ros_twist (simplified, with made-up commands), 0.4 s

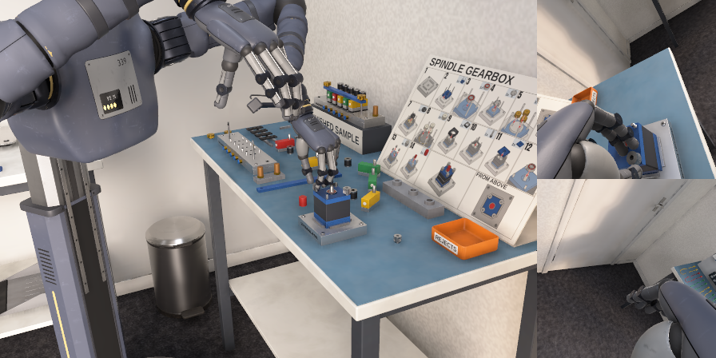R 559 -182 384, 0 0 -100, 100 0 0, 96, tips 15 -12 123, 21 106 124, 4 106 125, -13 107 122, -28 104 102. L 465 191 113, -1 1 -100, -94 33 1, 16, tips 15 -31 124, 24 -62 125, 6 -63 126, -10 -41 62, -21 -39 56. Base. Camera 939 -806 575, -47 80 -38, 87 49 -5

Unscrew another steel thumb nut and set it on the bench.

right_twist: {linear: {x: 0.000, y: 0.000, z: 0.000}, angular: {x: 0.00, y: 0.00, z: 0.00}}
right_gripper: {position: 0.096}
right_thumb: {thumb_x: 0.000, thumb_y: 0.000, thumb_z: 0.000}
right_index: {index_x: 0.000, index_y: 0.000, index_z: 0.000}
right_middle: {middle_x: 0.000, middle_y: 0.000, middle_z: 0.000}
right_ring: {ring_x: 0.000, ring_y: 0.000, ring_z: 0.000}
right_little: {little_x: 0.000, little_y: 0.000, little_z: 0.000}
left_twist: {linear: {x: 0.000, y: 0.000, z: 0.001}, angular: {x: 0.00, y: 0.00, z: -1.15}}
left_gripper: {position: 0.017}
left_thumb: {thumb_x: 0.000, thumb_y: 0.002, thumb_z: 0.000}
left_index: {index_x: -0.001, index_y: -0.003, index_z: 0.000}
left_middle: {middle_x: 0.000, middle_y: 0.000, middle_z: 0.000}
left_ring: {ring_x: 0.000, ring_y: 0.001, ring_z: 0.006}
left_little: {little_x: -0.001, little_y: 0.001, little_z: 0.005}
cmd_vel: {linear: {x: 0.000, y: 0.000}, angular: {z: 0.000}}
